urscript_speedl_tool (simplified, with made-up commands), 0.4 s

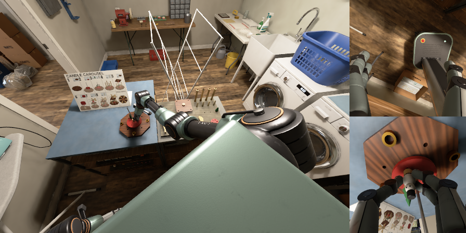R -270 714 488, -35 94 2, -28 -9 -96, 13, tips 0 -15 145, 12 15 146, -12 15 147. L -308 673 -91, -4 100 -2, 81 4 59, 126, tips 0 75 145, 12 -74 147, -12 -74 147. Base. Camera 1597, 0 82 57, 100 0 0

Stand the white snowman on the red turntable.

right: speedl(in_tool([0.002, -0.001, 0.005, 0.00, 0.00, 0.00]), a=5)
right: rq_move(255)
right: set_thumb([0.000, 0.000, 0.000])
right: set_index([0.000, 0.000, 0.000])
right: set_middle([0.000, 0.000, 0.000])
left: speedl(in_tool([0.000, 0.000, 0.000, 0.00, 0.00, 0.00]), a=5)
left: rq_move(0)
left: set_thumb([0.000, 0.000, 0.000])
left: set_index([0.000, 0.000, 0.000])
left: set_middle([0.000, 0.000, 0.000])
set_base([0.000, 0.000, 0.000])
